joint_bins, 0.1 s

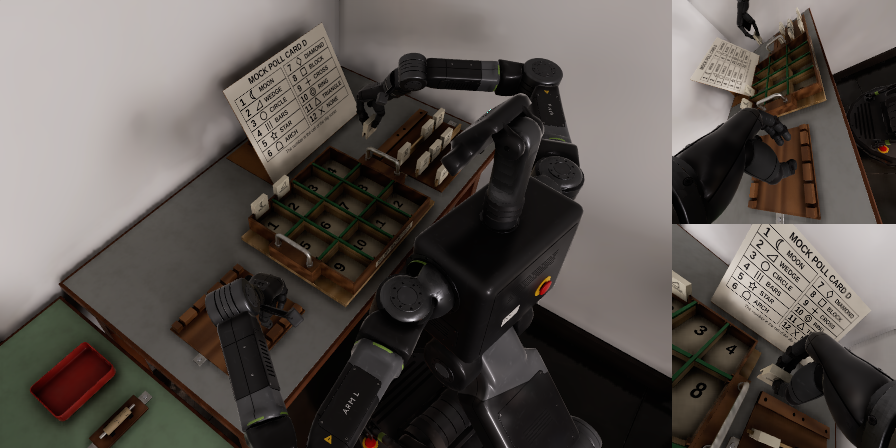R joints 98 52 -89 101 69 -65 42, 563 -215 169, 1 0 -100, 98 20 1, 10, tips 15 30 124, 24 55 126, 6 56 125, -10 42 56, -22 42 51. L joints 103 113 -89 134 116 -69 -38, 256 347 165, 0 0 -100, -54 84 0, 30, tips 15 -25 124, 24 -70 125, 7 -69 125, -10 -41 66, -22 -39 60. Torso joints 251. Base. Camera -261 634 1150, 48 -42 -77, -66 -75 1

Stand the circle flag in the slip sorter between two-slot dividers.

127 114 128 120 125 126 134 0 128 128 128 128 128 128 128 128 128 128 128 128 128 128 128 128 128 127 128 128 129 128 80 128 128 128 128 128 128 128 128 128 128 128 128 128 128 128 129 128 128 128
